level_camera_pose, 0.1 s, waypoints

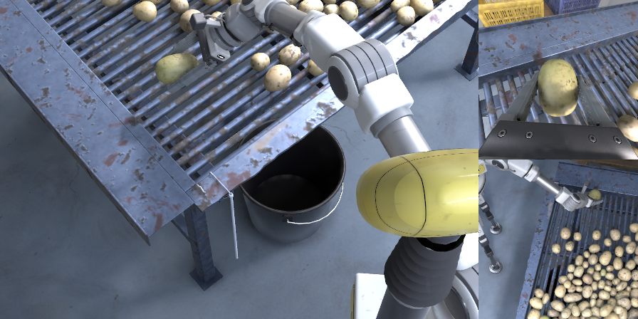R -180 1298 951, -76 64 -13, -20 -4 98, 62. Camera 2154, -3 87 50, 100 3 0
R455825488424564487480496598062

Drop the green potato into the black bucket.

R467821483424564488480495598053
